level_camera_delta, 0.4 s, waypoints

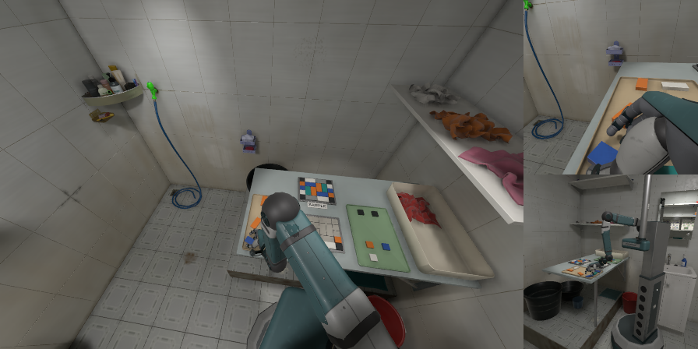R -61 892 354, -67 73 17, 23 -1 97, 29, tips 15 16 125, 15 77 126, 6 44 74. Base. Camera 1790, 0 74 67, 100 0 0

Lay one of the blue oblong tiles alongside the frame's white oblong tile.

R500516504500500500492t500506500i500494500m500500500 B500500500
